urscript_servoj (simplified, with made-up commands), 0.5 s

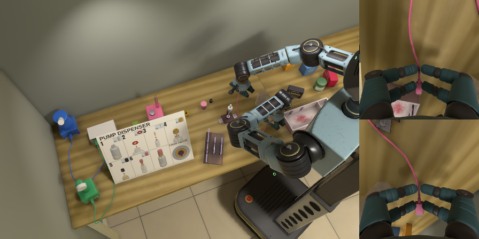R joints 71 8 -104 57 74 -75 53, 520 -89 58, 1 -20 -98, 100 5 0, 3, tips 19 -10 109, 19 10 109, -19 13 111, -19 -13 111. L joints 54 2 -101 89 -127 81 87, 298 -68 38, 1 4 -100, 99 -11 0, 3, tips 19 10 109, 19 -10 109, -19 -12 111, -19 12 111. Torso joints 812. Base. Camera 33 720 1472, 36 -29 -89, -66 -75 -3
right: servoj([1.2330, 0.1412, -1.8157, 0.9961, 1.2950, -1.3115, 0.9222])
right: rq_move(248)
right: set_thumb([0.019, -0.010, 0.109])
right: set_index([0.019, 0.010, 0.109])
right: set_middle([-0.019, 0.013, 0.111])
right: set_ring([-0.019, -0.013, 0.111])
left: servoj([0.9413, 0.0391, -1.7634, 1.5453, -2.2161, 1.4175, 1.5237])
left: rq_move(248)
left: set_thumb([0.019, 0.010, 0.109])
left: set_index([0.019, -0.010, 0.109])
left: set_middle([-0.019, -0.012, 0.111])
left: set_ring([-0.019, 0.012, 0.111])
set_torso([0.812])
set_base([0.000, 0.000, 0.0000])

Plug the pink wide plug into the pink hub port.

right: servoj([1.2967, 0.1806, -1.8269, 1.1038, 1.2706, -1.3659, 0.9056])
right: set_middle([-0.019, -0.011, 0.085])
right: set_ring([-0.019, 0.011, 0.085])
left: servoj([0.9677, 0.1625, -1.7126, 1.6870, -2.1936, 1.3702, 1.5022])
left: rq_move(247)
left: set_middle([-0.019, -0.004, 0.104])
left: set_ring([-0.019, 0.004, 0.104])
